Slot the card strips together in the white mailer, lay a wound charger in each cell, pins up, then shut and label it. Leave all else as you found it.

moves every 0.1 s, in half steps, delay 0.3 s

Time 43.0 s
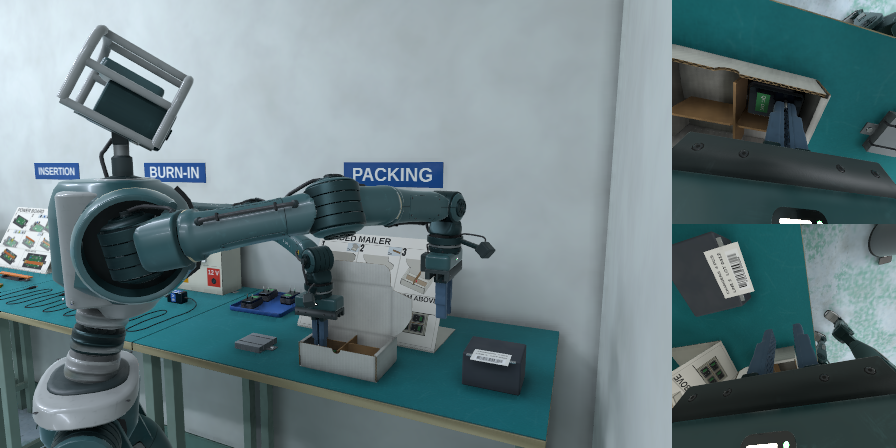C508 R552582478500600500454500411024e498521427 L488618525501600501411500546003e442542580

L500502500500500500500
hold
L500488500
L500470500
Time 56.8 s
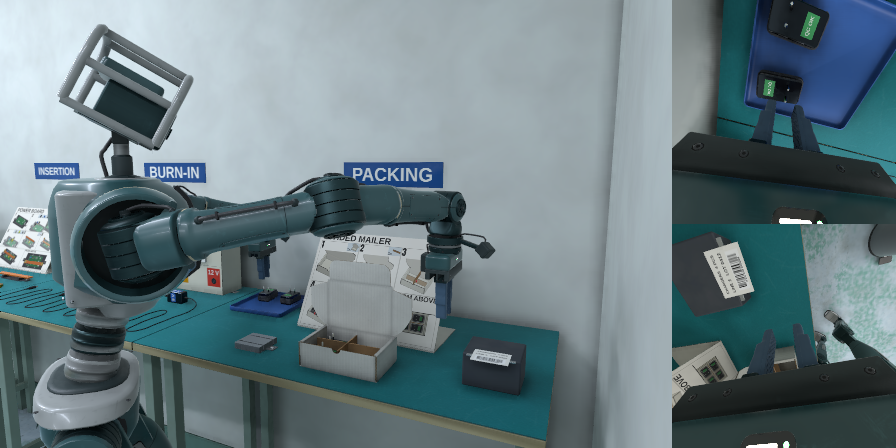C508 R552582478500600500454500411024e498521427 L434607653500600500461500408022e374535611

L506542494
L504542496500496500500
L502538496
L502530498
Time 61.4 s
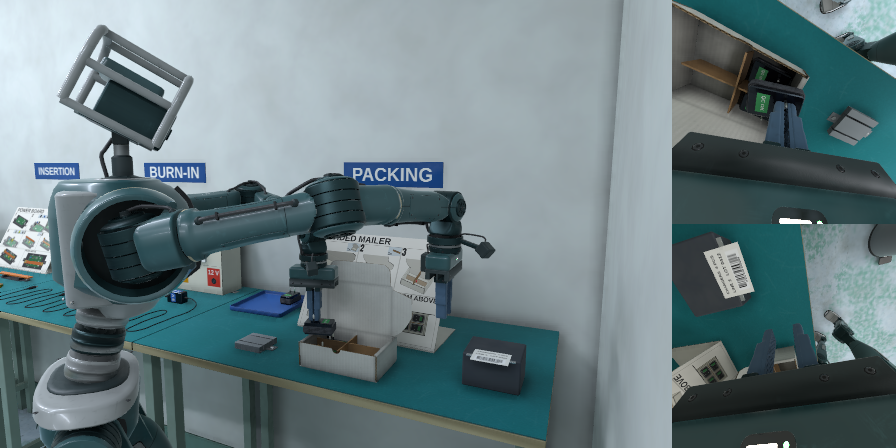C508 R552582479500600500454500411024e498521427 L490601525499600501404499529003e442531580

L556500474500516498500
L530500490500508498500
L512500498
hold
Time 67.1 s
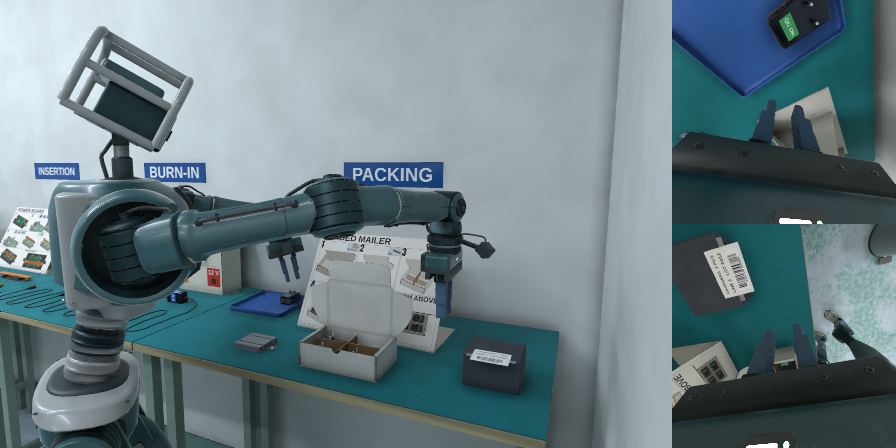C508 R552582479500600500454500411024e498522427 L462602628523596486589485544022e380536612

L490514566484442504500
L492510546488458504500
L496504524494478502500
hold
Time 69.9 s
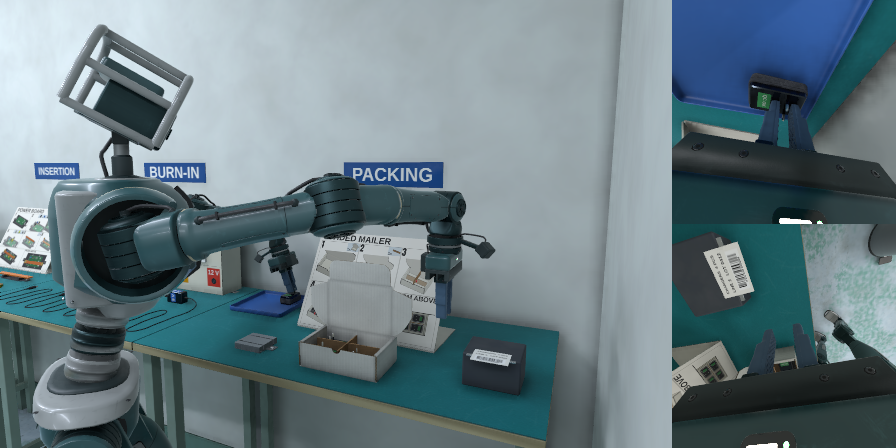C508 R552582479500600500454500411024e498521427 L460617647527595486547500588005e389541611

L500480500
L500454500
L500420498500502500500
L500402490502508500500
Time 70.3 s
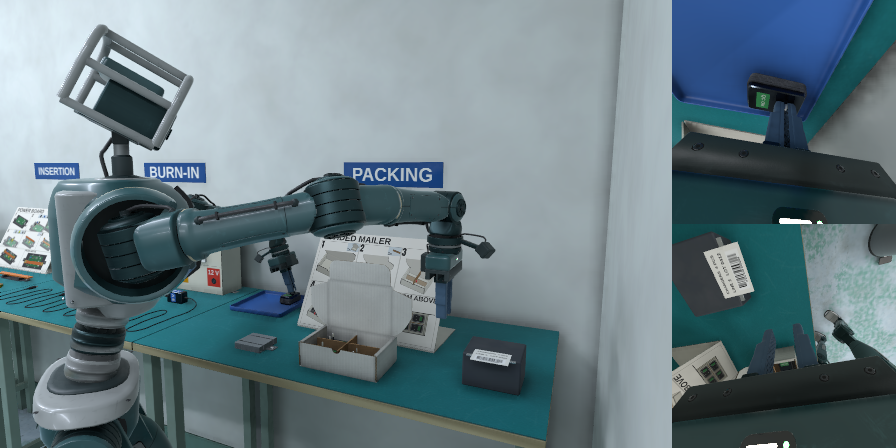C508 R552582479500600500454500411024e498521427 L460616647527595485547500588003e389541611

L500412468506528498500
L500440442512550498500
L501464422516568498500
L501480414518574498500
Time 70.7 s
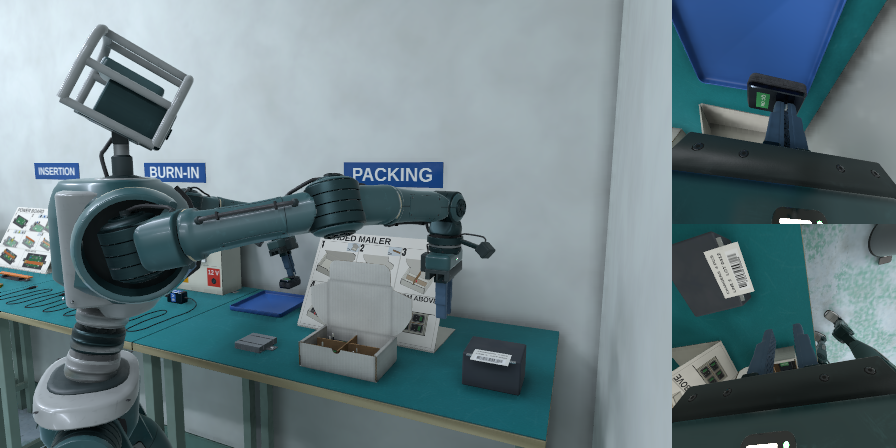C508 R552582478500600500454500411024e498521427 L460599645527595485554498584003e384535611

L501488412518576498500e482490498
L501488410516578498500
L497488410516578500500
L495490408516578498500
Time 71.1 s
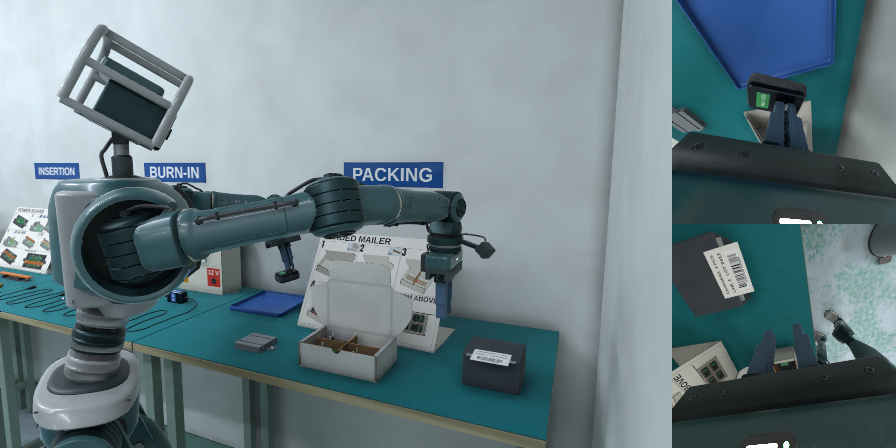C508 R552582479500600500454500411024e498521427 L459594628520597485588489546003e378533612

L491492410516576498500
L487496408516578498500
L483496406516578500500
L481498406514576500500
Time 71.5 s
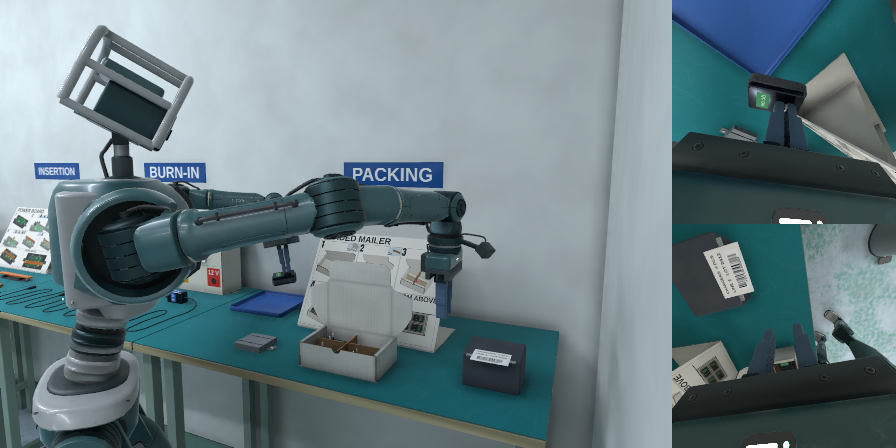C508 R552582479500600500454500411024e498521427 L458592609513598486598485490003e376532611

L479500404514578500500e510492500
L479502406514578500500e518488500
L481500406514578502500
L483500406512578502500
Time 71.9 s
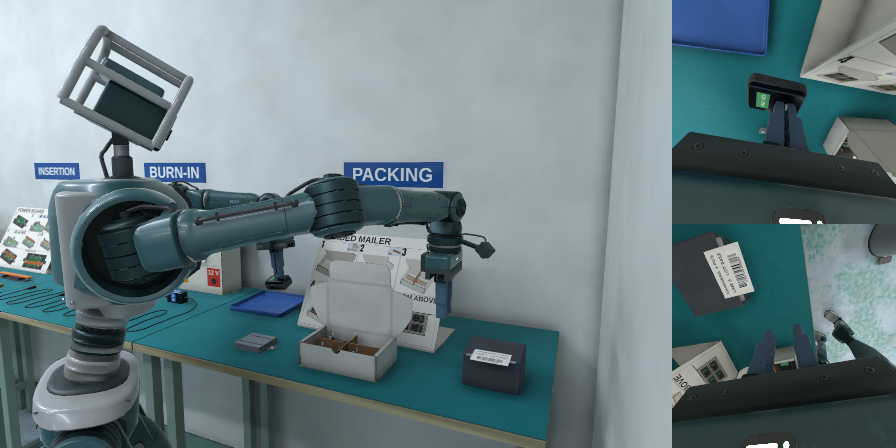C508 R552582479500600500454500411024e498521427 L454591590507599491577489437003e377532611

L489502412512576502500
L495504414512576502500
L501504416512578504500e578484491
L505504418512578504500e584476485
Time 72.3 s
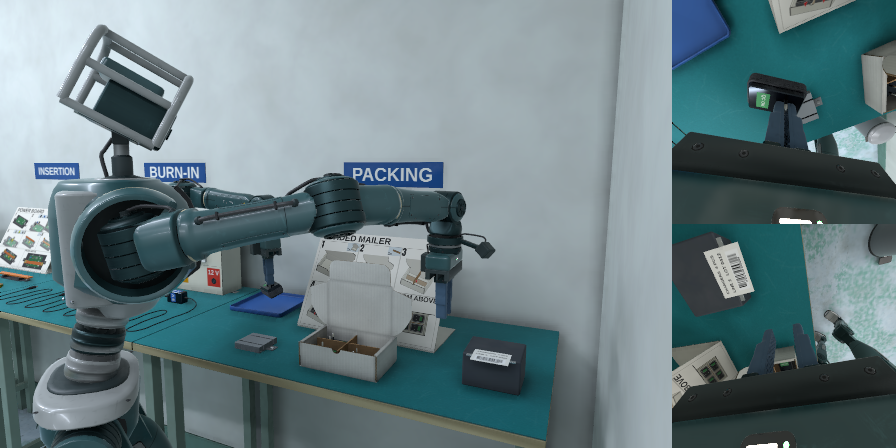C508 R552582479500600500454500411024e498521427 L450591571503600498531497405003e385530611

L509504420512578504500e592480477
L511504422512578504500e596488469
L518504424512578504500e598488461
L528506430512576504500e596488453
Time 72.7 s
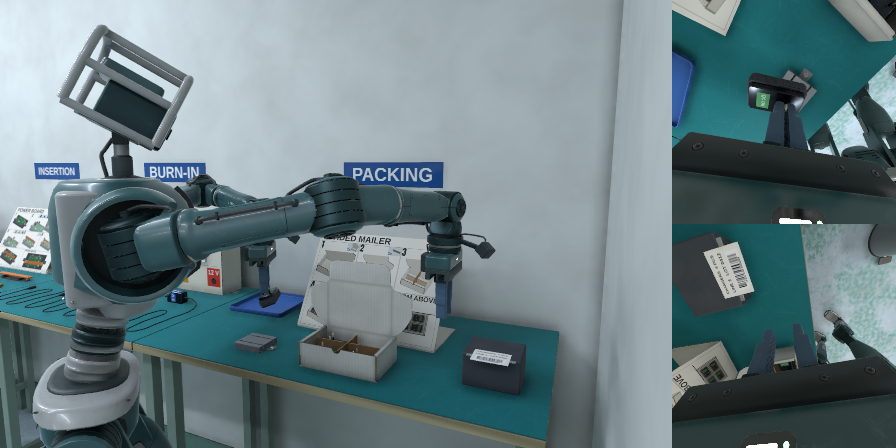C508 R552583478500600500454500411024e498521427 L451592554501600505475506403003e402526608

L548506438514578504500e594490447
L568508448514576506500e588492443
L590510463512574506500
L604512475512570506500
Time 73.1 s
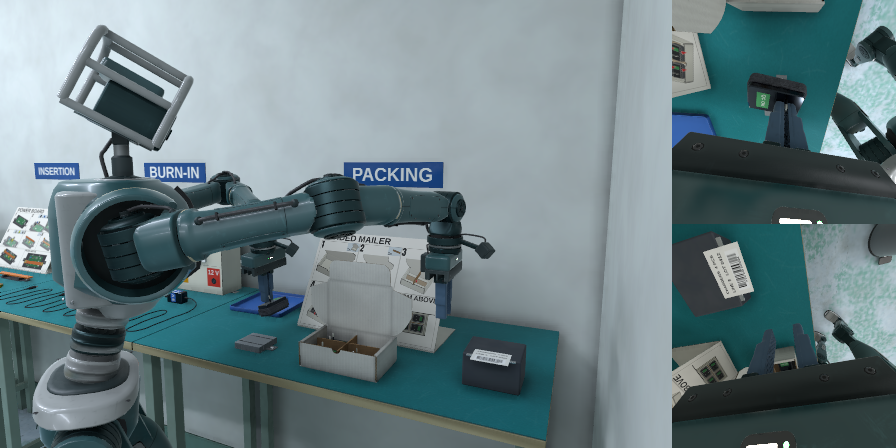C508 R552582478500600500454500411024e498521427 L457593540503599514427511433003e423524598

L612512485512566506500
L616512489512562506500
L618512489512560506500
L618512489512560504500
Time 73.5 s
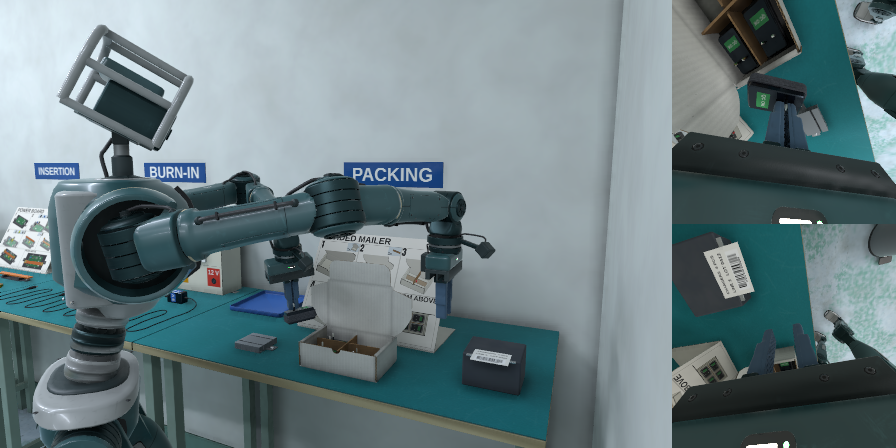C508 R552582479500600500454500411024e498521427 L477595533505598521403510478003e438524584

L618512491512560504500
L612510493512558504500
L592510493510548504500
L566506496506534502500
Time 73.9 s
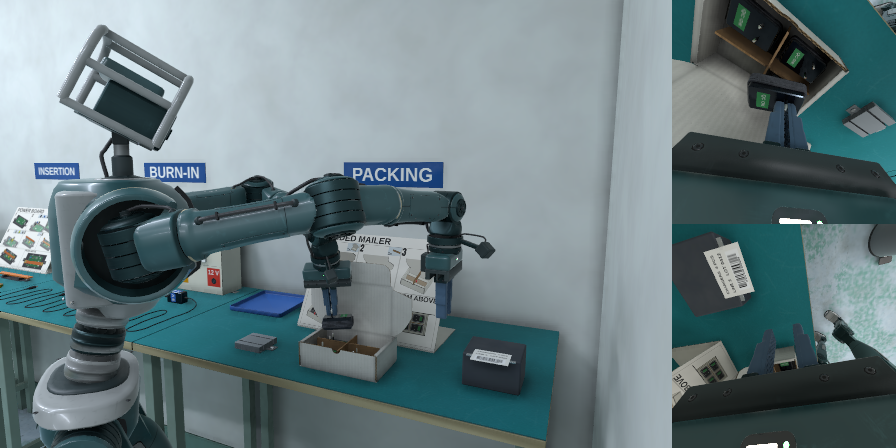C508 R552582479500600500454500411024e498521427 L502598530510596526403504522003e448527570

L534502500504518500500
hold
L502500502500500498500
hold
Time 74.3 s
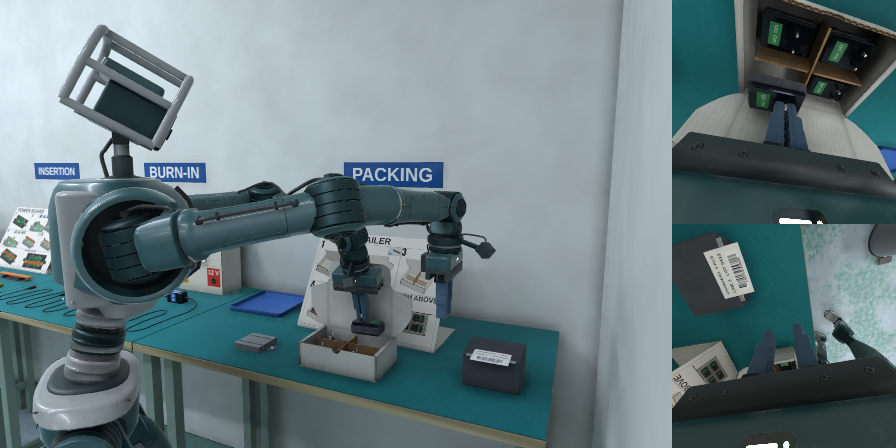C508 R552582478500600500454500411024e498521427 L516600528514595528412499547003e453530560

L500502502
L498518502502498500500
L496536502504498498500
L498554502
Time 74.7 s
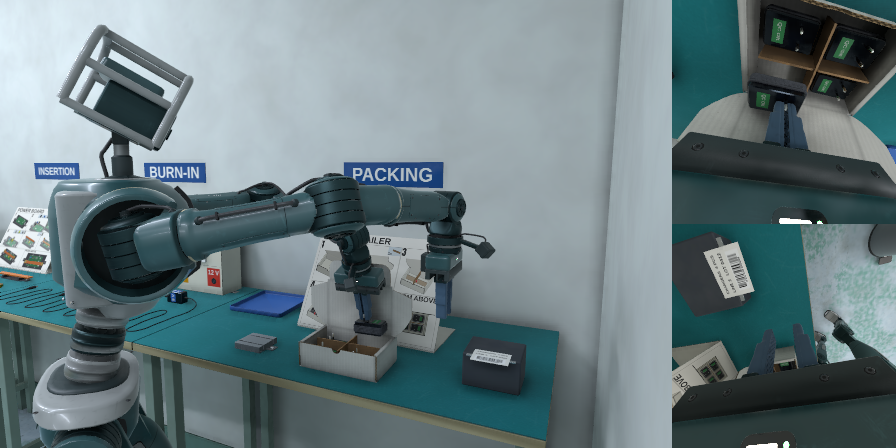C508 R552582479500600500454500411024e498521427 L516600529515595527412500547003e452530561

L500562500
L500556500
L500542500
L500528500500498500500
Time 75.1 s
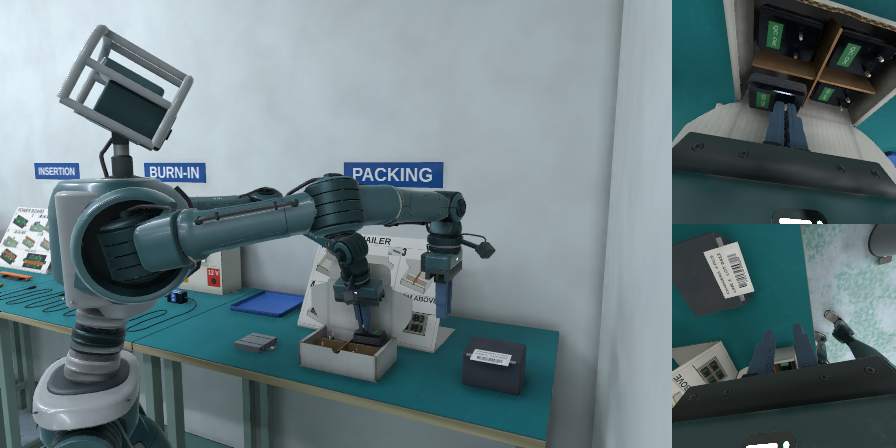C508 R552582479500600500454500411024e498521427 L516610529515594529411500546003e453536559

L500520500
L500510500
hold
hold
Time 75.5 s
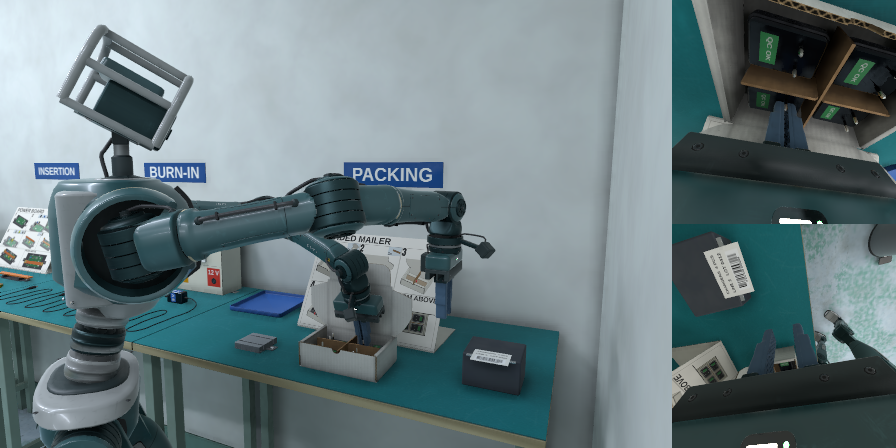C508 R552582479500600500454500411024e498521427 L516617529515594530411500545003e454540558

L500502500500500500515
hold
hold
hold
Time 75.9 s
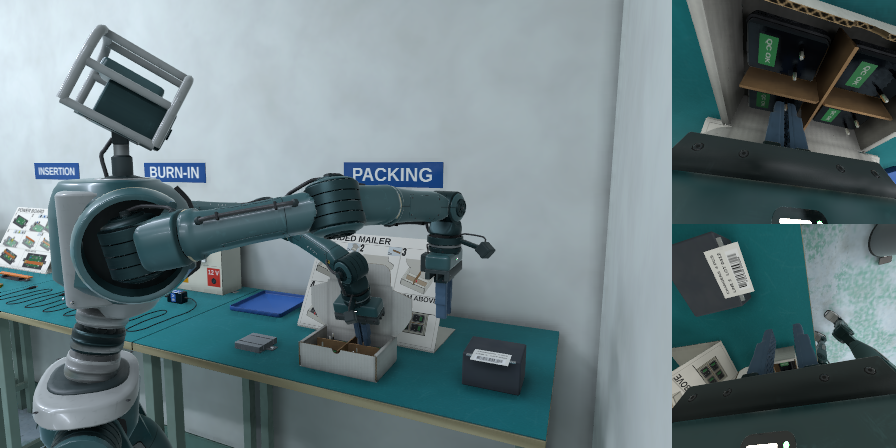C508 R552582479500600500454500411024e498521427 L516617529515594530411500546003e454540558

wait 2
L500488500
L500472500
L496446500498498500506
L486420498496494500500
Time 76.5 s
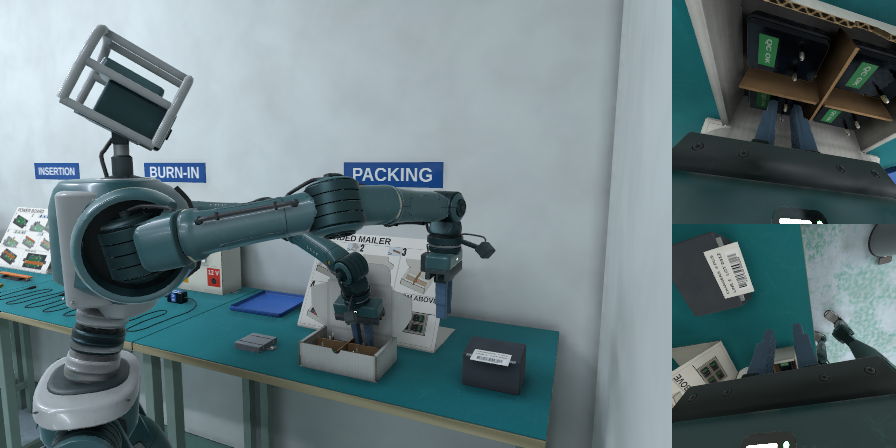C508 R552582479500600500454500411024e498521427 L516617529515594530411500546018e453540558

L462414494492480498500
L432430488484462496500
L412446497478448496500e464464566
L408454517476440498500e449470580
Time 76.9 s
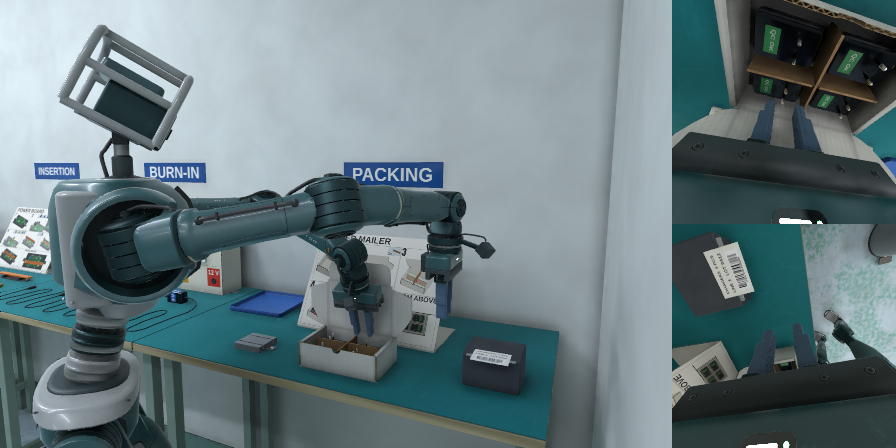C508 R552582479500600500454500411024e498521427 L514604529515595528410501543024e452531563

L412456539476436500500e437478588
L416456553476434502500e427480588
L418458555476436504500
L416458549478434506500
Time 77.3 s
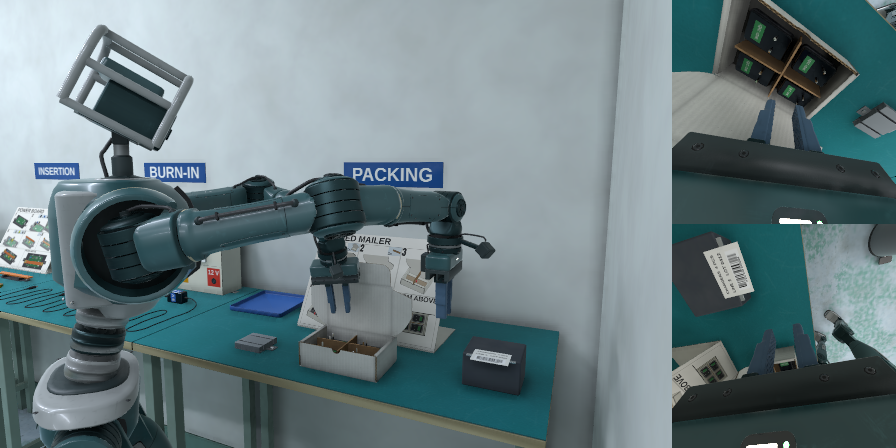C508 R552582478500600501454500411024e498521427 L496593530509598518401508506024e442525579

L424462540480442506500
L440470526486456506500
L462482514492472504500
hold
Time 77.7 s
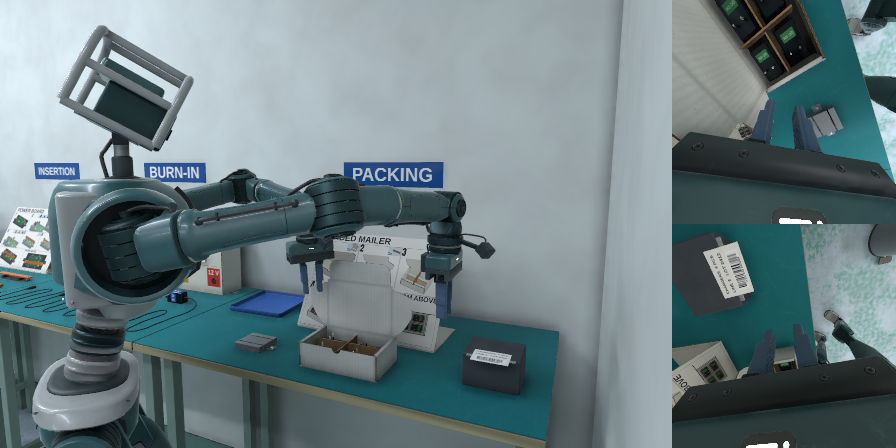C508 R552582479500600500454500411024e498521427 L479584541503600505409504460024e426522595

hold
L500502502500500502500
hold
L500500500 B499499502
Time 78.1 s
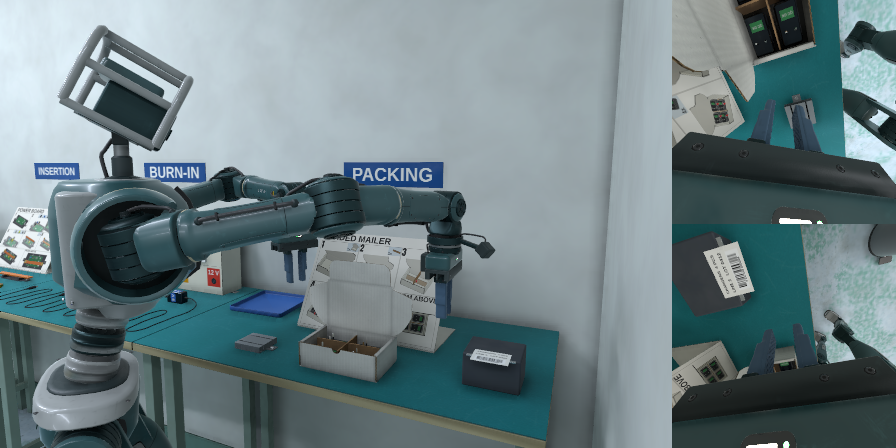C508 R552582479500600500454500411024e498521427 L473581543501600500417501445024e421522598

B499495506
B499490511
B499485518
B498481524
